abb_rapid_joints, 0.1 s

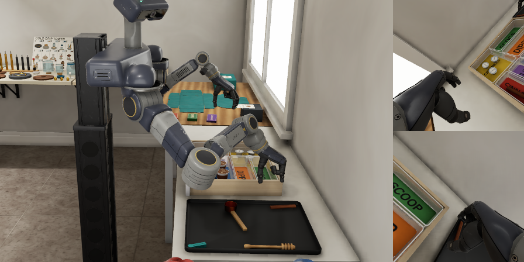R joints 45 65 -89 103 38 -71 50, 522 -129 872, 1 -1 -100, 99 16 1, 43, tips 15 6 125, 15 85 128, 6 43 72, -10 40 64, -21 39 58. L joints 93 62 -58 106 77 -90 -15, 397 422 982, 0 0 -100, -97 26 0, 70, tips 15 -4 124, 24 -89 126, 6 -89 125, -10 -40 66, -21 -39 60. Torso joints 541. Base. Camera 211 -1525 1531, 3 94 -33, 100 -2 2
T_ROB_R: MoveAbsJ [45.3,65.4,-88.6,102.9,38.0,-71.4,49.9], vmax, fine, tool0;
T_ROB_R: g_MoveTo 43.1;
T_ROB_R: Set_thumb [15.2,6.3,125.3];
T_ROB_R: Set_index [14.7,85.4,128.3];
T_ROB_R: Set_middle [6.4,43.4,72.2];
T_ROB_R: Set_ring [-10.0,40.2,64.1];
T_ROB_R: Set_little [-21.1,38.8,57.7];
T_ROB_L: MoveAbsJ [93.3,61.8,-57.9,105.8,77.2,-89.6,-14.9], vmax, fine, tool0;
T_ROB_L: g_MoveTo 70.5;
T_ROB_L: Set_thumb [15.0,-3.9,124.5];
T_ROB_L: Set_index [24.0,-89.3,125.7];
T_ROB_L: Set_middle [6.3,-89.4,125.3];
T_ROB_L: Set_ring [-9.6,-40.3,66.0];
T_ROB_L: Set_little [-21.4,-39.4,59.5];
Set_torso [541.3];
Set_base [0.0,0.0,0.0];

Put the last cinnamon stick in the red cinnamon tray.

T_ROB_R: MoveAbsJ [45.4,65.3,-88.6,102.8,38.2,-71.3,49.8], vmax, fine, tool0;
T_ROB_R: g_MoveTo 51.1;
T_ROB_R: Set_thumb [15.2,-0.7,124.3];
T_ROB_R: Set_index [14.7,94.4,125.3];
T_ROB_R: Set_middle [6.3,43.9,74.8];
T_ROB_R: Set_ring [-10.3,40.6,66.4];
T_ROB_R: Set_little [-20.8,38.6,59.5];
T_ROB_L: g_MoveTo 70.6;
T_ROB_L: Set_thumb [15.1,-3.8,124.4];
T_ROB_L: Set_index [24.0,-89.5,125.7];
T_ROB_L: Set_middle [6.2,-89.9,125.2];
T_ROB_L: Set_ring [-9.7,-40.4,66.2];
T_ROB_L: Set_little [-21.2,-39.4,59.5];
Set_base [-0.2,0.1,0.0];
